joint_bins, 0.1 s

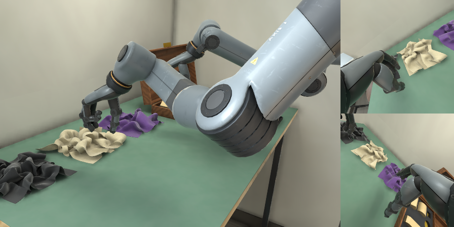R joints -4 17 -15 124 3 -80 22, 497 -223 957, 0 1 -100, 100 -1 0, 96, tips 17 -13 122, 29 106 123, 6 107 125, -13 40 67. L joints 29 26 -48 94 8 -70 59, 607 69 909, 1 -2 -100, -100 -1 -1, 40, tips 17 -18 124, 26 -75 124, 6 -75 125, -13 -40 66. Torso joints 761. Base. Camera 207 717 1224, 29 -89 -34, -95 -32 4

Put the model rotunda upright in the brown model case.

128 128 128 128 128 128 128 255 128 128 128 128 128 128 128 128 128 128 128 128 128 128 128 128 128 128 128 108 128 128 128 128 128 128 128 128 128 128 128 128 128 128 128 120
